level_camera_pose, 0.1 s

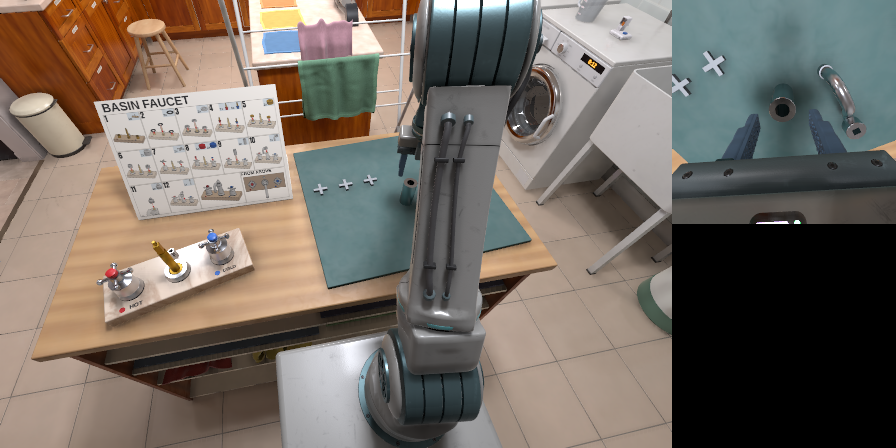R 199 558 575, -1 100 0, 99 1 -16, 56. Base. Camera 681, 0 80 59, 100 0 0
R550640394499600500599501484056 B500500500

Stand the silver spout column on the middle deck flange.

R549642394499600500599501484056
